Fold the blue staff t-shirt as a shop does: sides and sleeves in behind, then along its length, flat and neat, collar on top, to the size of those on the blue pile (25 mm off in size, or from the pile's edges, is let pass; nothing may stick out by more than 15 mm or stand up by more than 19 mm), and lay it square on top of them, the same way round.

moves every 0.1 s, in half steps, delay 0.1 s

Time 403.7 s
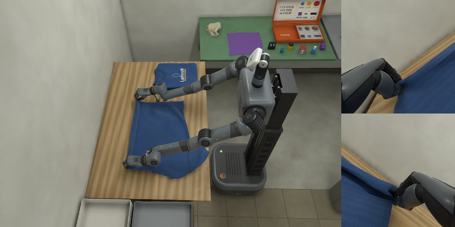C556 R414936579447585500415447500000t515539624i524552625m506550626r487548621e544884574 L408937445447585501585553499002t514464624i524446626m506445627r487453621e534874457

R503506495 L498498492e497486493
Le499494490
hold
hold
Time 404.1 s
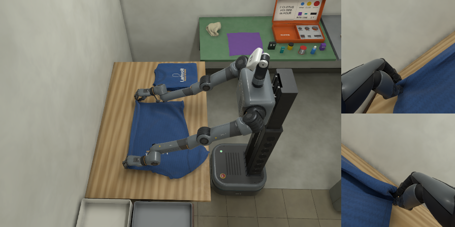C556 R415937578447585500415447500000t515539624i524552625m506550626r487548621e542882570 L408937445447585501585553500002t514464624i524446626m506445627r487453621e532871457

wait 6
Rt504522490i499490495m500496496r499506501 Lt505478491i499511495m500507496r499494501
Rt502499498i501511501m500509499r499517502 Lt503500498i501489500m500490499r499485501
Rt502478500i502522500m500523500r498526501 Lt503520500i502478499m500480499r497468502
Rt502473501i502523500m500526500r498527500 Lt502525501i503473500m500477499r498476500
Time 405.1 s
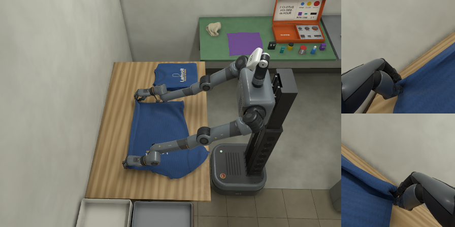C556 R415937578447585500415447500000t515539623i524554625m506553625r487554622e542881570 L408937445447585501585553499004t515463623i524443626m506442626r487447622e532870457

R500500496500498500500t500475500i501515499m500519499r498517499 Lt500524501i502482499m500483499
R500500496t500488499i501511499m500512499r499509499 Lt500511500r499493498
Lt500505499
Rt500499500m500503500 Lt500503499
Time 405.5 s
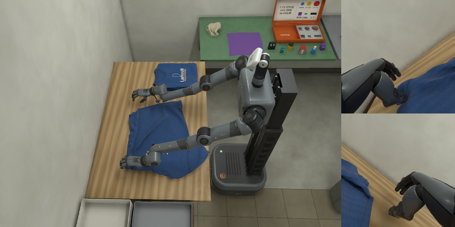C556 R415937578447585500415447500047t517513624i526577625m506578624r485579622e542881571 L408937444447585500585553500051t517487624i527419625m506420625r485422622e532870457

Ri500501500
Li500501500
hold
hold
hold
Lt500500501
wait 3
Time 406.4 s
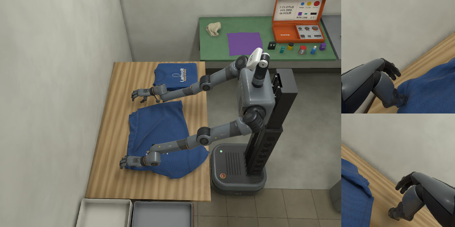C556 R415937578447585500415447499052t517512624i527581625m506581624r484581621e542881571 L408937444447585500585553500052t517488624i527419624m506419625r484419621e532870457

hold
Le504506498
R499492506 L501498498e509518493
R498482511 L500492496t499500500e518532490
R501482505 L503486490t499500500e523538488
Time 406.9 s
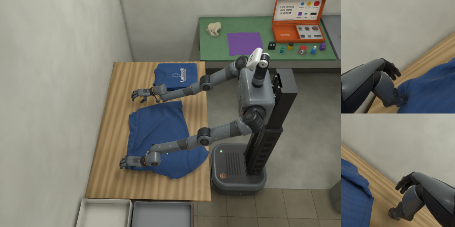C556 R414937578447585500415447499052t517512624i527581625m506581624r484581621e542882571 L408937443447585500585553500052t517488624i527419624m506419625r484419621e533872456

R502480501e511504556 L505484491498498499500t500499500e521534489
R503482499498498499500e508492568 L503484490e518524490
R504486498498498499500e502482574 L503486490501500498500e513522489
R504486498498498499500e498470569 L505482491e515520490
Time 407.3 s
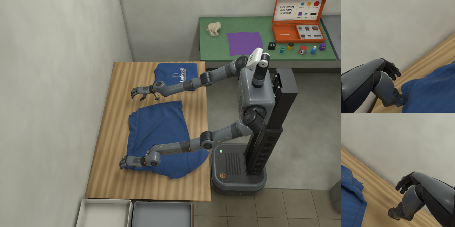C556 R414932580447585501415447500052t517512624i527581625m506581624r484581621e544882583 L409934441448585499585552500052t516488624i527419624m506419625r484419621e537879454

R509492505498498496500e496462561 L505482491e516518489
R513496510e500466551 L505484491498500499500
R510492511 L506484490
R507478511500498496500 L511474490499500497500
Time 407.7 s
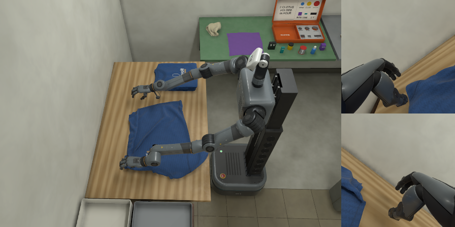C556 R416930582449586500414449500052t517512624i527581625m506581624r484581621e544875596 L410930439449586499586551500052t517487624i527419624m506419625r484419621e540883452

R510468515500498493500 L519466488501500494500
R516460516499500490500 L528458489501500491500
R523460512500500488500 L535458488499500490500
R533458511500500488500 L539458489499500490500
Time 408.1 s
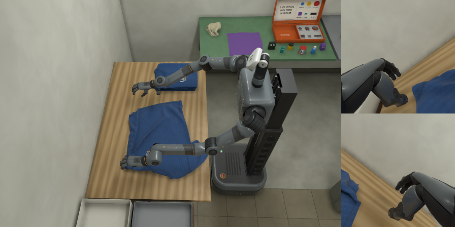C556 R418924585452588499412452500052t517512624i527581625m506581624r484581621e543864606 L413923437452588500588548501052t517487624i527419624m506419625r484419621e545888448

R541460506501500487500 L542458488500500488500
R548460501499500486500 L547458488501500487500
R555460498499500486500e517408534 L548458489501500487500
R561462495502500485500 L553462490501500487500
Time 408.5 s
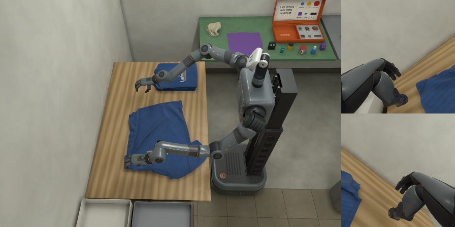C556 R426915586460592500408460500052t517512624i527581625m506581624r484581621e545846616 L423914434460592499592540501052t517487624i527419624m506419625r484419621e551893444

R564464494500500484500 L556466489499502486500
R562470493499498486500 L556472489499502486500
R561476495499498486500 L556476489499500486500
R560480494501500487500 L557480490501500487500
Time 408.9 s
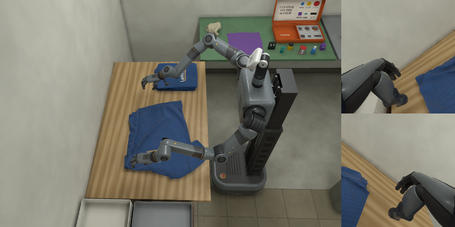C556 R440908586470595500405470500052t517512624i527581625m506581624r484581621e551830622 L435907432469595499595531500052t517487624i527419624m506419625r484419621e556896440

R560482494500500488500 L559484491501500487500
R560482494500498488500e531458514 L562486493500500488500
R561484495500498488500e531458511 L563486496500500488500
R562486493502500489500e532466512 L562486498500500488500
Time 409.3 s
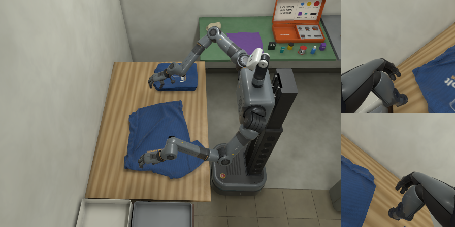C556 R454904585479598500402479500052t517512624i527581625m506581624r484581621e558821626 L448903430478598499598522501052t517487624i527419624m506419625r484419621e562899437

R564488494502500489500e536474514 L561488499500500488500
R562488493500500488500e537480515 L563490500500500488500
R562490493500500488500e537484515 L563492500500500488500
R561492492499500490500 L562492502502500489500
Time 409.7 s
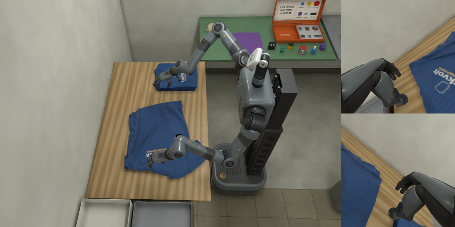C556 R468901584486599500401486500052t517512624i527581625m506581624r484581621e566815630 L462900430486599499599514501052t517487624i527419624m506419625r484419621e569902436

R558492493501500491500 L559494503501500491500
R557494494501500491500e539502516 L558496504501500491500
R555496493501500491500 L555496505501500491500
R551498493501498491500 L552496503501502491500
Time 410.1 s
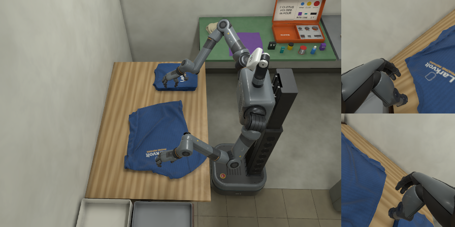C556 R481899583493600500400493500052t517512624i527581625m506581624r484581621e574814633 L476899431492600500600508501052t517487624i527419624m506419625r484419621e575904435

R546498493500498493500 L547498503501502491500
R544498493500500493500 L545500503500500493500
R539498493 L540500503500500493500
R526498495500500496500 L526500504
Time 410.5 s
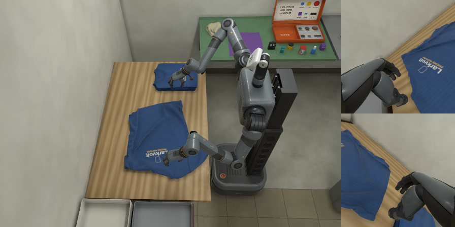C556 R492899581499600500400499500052t517512624i527581625m506581624r484581621e581814636 L487898432498600500600502501052t517487624i527419624m506419625r484419621e580906435

hold
R500500500 L500500500
hold
hold
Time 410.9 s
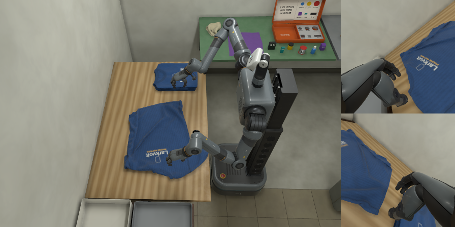C556 R495899581500600500400500500052t517512624i527581625m506581624r484581621e583814636 L490898432500600500600500500052t517487624i527419624m506419625r484419621e582907435

hold
hold
hold
L501500498
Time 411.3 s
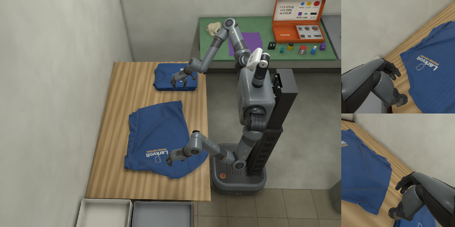C556 R495898581500600500400500500052t517512624i527581625m506581624r484581621e583814636 L490898432500600500600500500052t517487624i527419624m506419625r484419621e582907435

hold
hold
R492510498500498500500t500502500i500499500m500499500r500499500 L502510501500498500500t500499500i500501500m500501500r500501500
R482522494500496500500t500503500r500498500 L503520499500496500500t500495500i500505500m500505500r500505500
R476530493500496500500t500510499i500495500m500497500 L503530499500496500500
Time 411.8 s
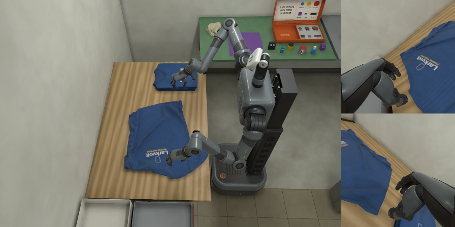C556 R495899581500600500400500499052t517512624i527581625m506581624r484581621e582814636 L490899432500600500600500501051t517487624i527420624m506419625r484419621e583907435

R472534492500496500500t500502500i500499500m500499500 L504534498500496500500t500495500i500505500m500505500r500505500
R470536491500494500500t500509499i500494500m500497500 L505536499500494500500i500502500m500501500
R468538490500492500500t500497500i500501500m500499500 L505538499500494500500t501489498i500506499m500503499
R467540489499492502500i500501500 L507542497500494500500t500498500i500501500m500501500
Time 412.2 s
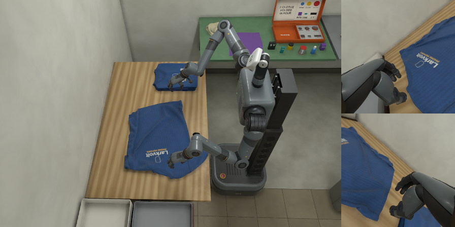C556 R489907579501600500400501495043t517519623i526577625m506579624r485579621e574816634 L491906432500600500600500505041t517482624i526425624m506424625r485425621e588908437

R464544490499492502500m500501500e455514482 L507544497500494500500t500501500i500499500
R464544490500492500500 L507544497500494500500
R464542490500492500500 L507544497500494500500
R467542489499494502500 L505544496500494500500
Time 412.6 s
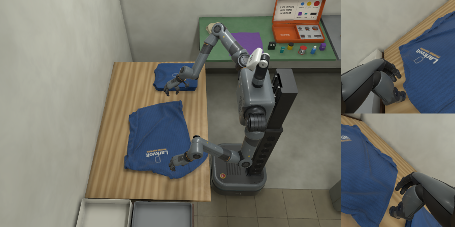C556 R481916577501600500401501489046t517516623i526578625m506578624r485579621e563819630 L493915431500600500600500509038t517480624i526426624m506425625r485425621e594910439

R467540489499494502500 L505542499500494500500
R468538490500494500500 L505538499500494500500
R472534492500494500500 L505534499500494500500
R476528493499494502500 L504528498
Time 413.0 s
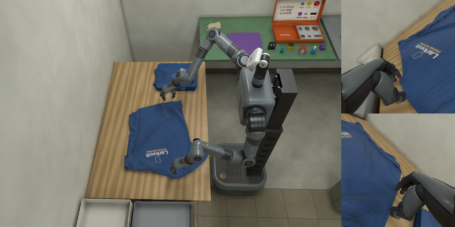C556 R474925574501600500401501484046t517516623i526578625m506579624r485579621e555825626 L494924431500600500599500514039t517481624i526425624m506425625r485425621e599911442

R482524494 L504524498500496500500
R489514498502498501500 L503514499
hold
R500498500
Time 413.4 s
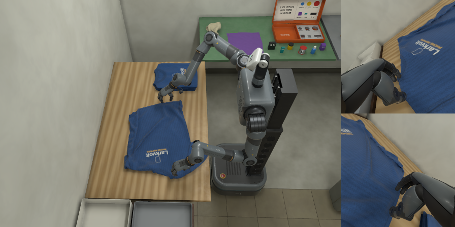C556 R470930573501600500402501481046t517516623i526578625m506579624r485579621e552829623 L495930430500600500599500517039t517481624i526425624m506425625r485425621e601911443

hold
hold
hold
R500506500 L499506502e504496493
R500512500 L499512502e508496486
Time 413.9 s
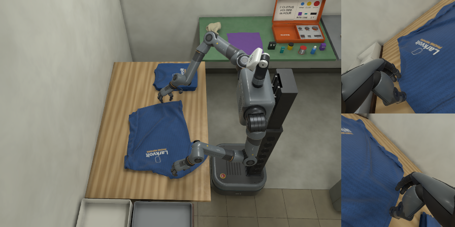C556 R470930573500600500402500481046t517516623i526578625m506579624r485579621e552829623 L495930430500600500599500516039t517481624i526425624m506425625r485425621e601911443

R503518499 L499518502e509496485
R503522499500502500500 L499520502e508496486
R502522501 L498522503e507498492
R502524501500502500500 L497524505
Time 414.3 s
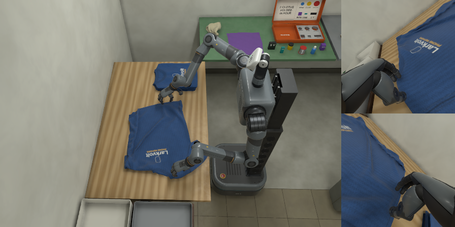C556 R470934573500600500402501482046t517516623i526578625m506579624r485579621e551832623 L494933431500600500599500516039t517481624i526425624m506425625r485425621e603910440

R502526501 L498524503
R503526502498502499500 L498524503
R503522499499502502500 L498524503
R503520499499502502500 L498522503
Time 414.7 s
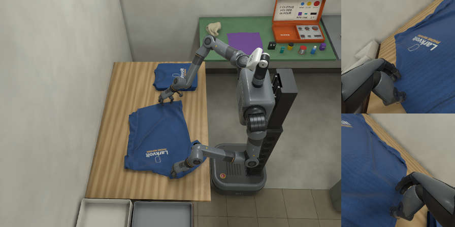C556 R471940573501600500402501483046t517516623i526578625m506579624r485579621e551836623 L494939432500600500599500516039t517481624i526425624m506425625r485425621e604911441

R502518501500502500500 L498516503
R502514501 L497514501
R502510501 L498508499
L500502500
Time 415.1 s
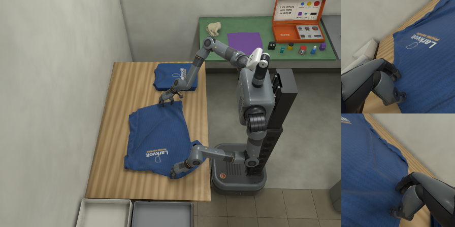C556 R471943573500600500401500484046t517516623i526578625m506579624r485579621e551840623 L493943432500600500599500516039t517481624i526425624m506425625r485425621e604911441

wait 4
R500504500
hold
R500504500
hold
Rm500500501
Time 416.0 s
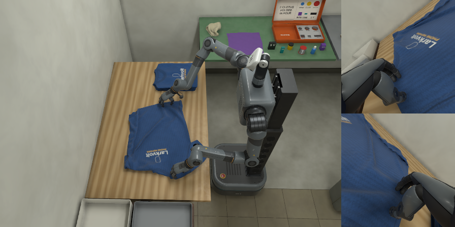C556 R471943573500600500401500484046t517516623i526578625m506578625r485579621e551840623 L493943432500600500599500516039t517481624i526425624m506425625r485425621e604911441

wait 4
L497502501
hold
hold
hold
Rm500501500 L500502500
L500504500
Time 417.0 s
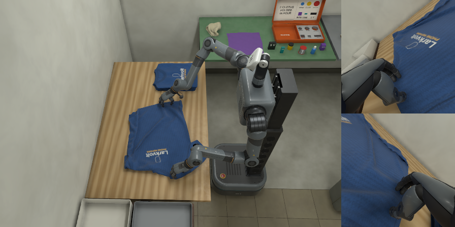C556 R471943573500600500401500484046t517516623i526578625m506578625r485579621e551840623 L493943432500600500599500516039t517481624i526425624m506425625r485425621e604911441

hold
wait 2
Rt500505500i500495500m500495500r500494500 L500502500t500495500i500504500m500505500r501506500
R500506500 L500504500
Rm500495500r501494499 Li500504500m500505500r501506500
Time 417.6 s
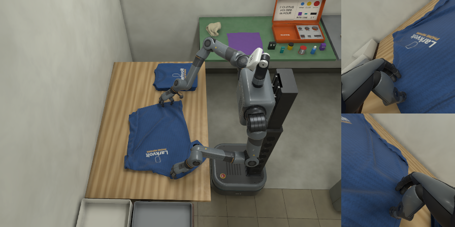C556 R471943573500600500401500484045t517516623i526578625m506578625r485578621e551840623 L493943432500600500599500516037t517480624i526426624m506426625r485426621e604911442

Rt500503500i500495500m500495500r501494499 Lt500496500i500504500m500505500r501506500
Rt500503500m500495500r500494500 Lt500496500i500504500m500505500r501506500
Rt500503500i500495500m500495500 Lt500496500i500504500m500505500r501506500
Rt500503500i500495500m500495500r500495500 Lt500496500i500504500m500505500r501506499
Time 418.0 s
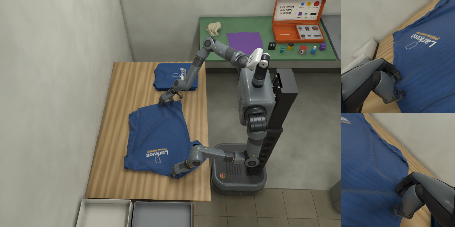C556 R471944573500600500401500484034t517521623i526572625m506571624r485570621e551841623 L493944432500600500599500516026t517475624i526431624m506433625r486435621e604911442

Rt500504500i500495500m500495500r500495500 Lt500495500i500504500m500505500r501506499
Ri500495500m500495500r500495500 Lt500495500i500504500m500505500r501506500
Rt500504500i500495500m500495500r500495500 Lt500495500i500504500m500505500
Rt500504500i500495500m500495500r500495500 Lt500495500i500504500m500505500r500505500
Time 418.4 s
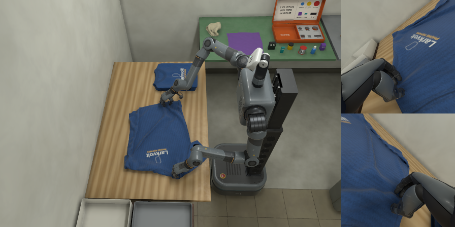C556 R471943573500600500401500484025t517524623i525567625m506566624r486564621e551841623 L493944432500600500599500516017t517470624i525436624m506438625r486442621e604911442

Rt500504500i499495500m500495500r500495500 Lt500494500i500504500m500506500r501506500
Rt500504500i499494500m500495500r500495500 Lt500494500i500504500m500506500
Rt500504500i499494500m500495500r500495500 Lt500494499i500505500m500506499r500505500
Rt500504500i499494500m500495500r500495500 Lt500493499i500505500m500506499r500504500
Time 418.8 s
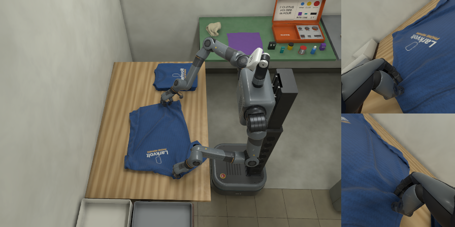C556 R471943573500600500401500484016t517528623i525562625m506560624r486558621e551841623 L493943432500600500599500516007t517465624i525440625m506444625r487448621e604911442

Rt500505500i499493499m500495500r500495500 Lt500493499i500505500m500506499
Rt500505500i499493499m500495500r500494500 Li499506500m500506500
Rt500505500i499493499m500495500r501494500 Lt501498499i499506499m500501499
Rt500505500m500495500 Li499507499
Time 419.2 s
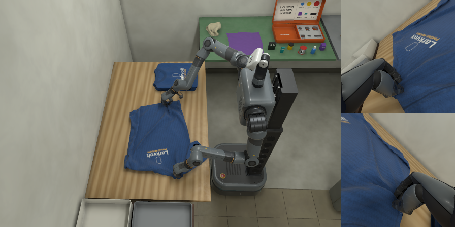C556 R471943573500600500401500484005t517533624i524555625m506554625r487552621e551841623 L493943432500600500599500516001t516464625i524444625m506448626r487452621e604911442

Rt500506500i499494500m500495500 Lt501490498m500505498
Rt500507500i500495499 Lt502479494i499510496m500508497
Rt500508498i500496499m500498499 Lt504470488i499515493m500511496
Rt502520493i499489496m500493497 Lt505466485i499518491m500513494
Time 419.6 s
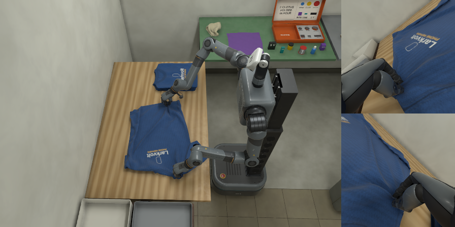C556 R471943573500600500401500484001t517534625i524552625m506550626r487547621e551840623 L493943432500600500599500516000t516464625i524447626m506448626r487452621e604911442

Rt503531487i499482493m500490495
Rt504533485i498481491m500488494
hold
hold
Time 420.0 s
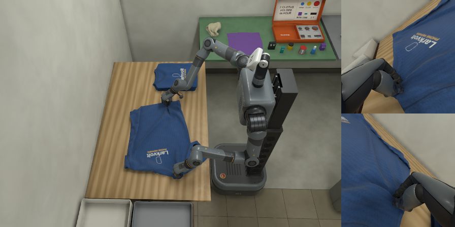C556 R471943573500600500401500484000t516536624i524551625m506550625r487547621e551840623 L493943432500600499599500516000t516463625i524446625m506448626r487452621e604911442

hold
R499496502 L495492501
R496484502500502500500e498480499 L490480501
R491474504500502500500m500489494 L487470499500502500500
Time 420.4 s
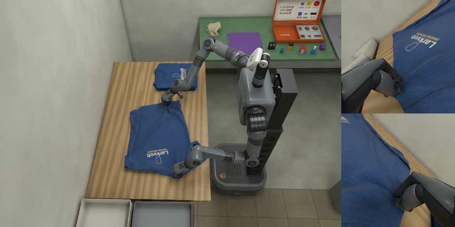C556 R471943573500600500401500484000t516537624i524551625m506550626r487547621e551840623 L493943432500600500599500516000t516463625i524446625m506447627r487452621e604911441

R489466503 L487464499
R491464504500502500500 L484462500
R488462504 L480460502501502503500
R487462506501502503500 L478460501500504504500
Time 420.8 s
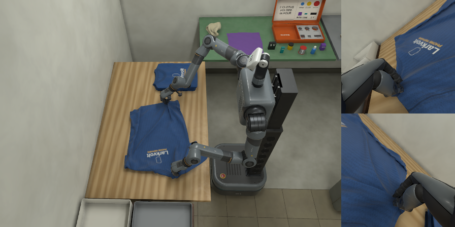C556 R469936574500600500401500485000t515537624i524551625m506550626r487547621e550834622 L490936432500600500599500516000t516463625i524446625m506448627r487452621e599910440

R485460505500502504500 L478460501499504506500
R485460505499504506500 L479462499499504506500
R485460505500504507500 L477460500500504507500
R484462504500504507500 L474462501500504507500
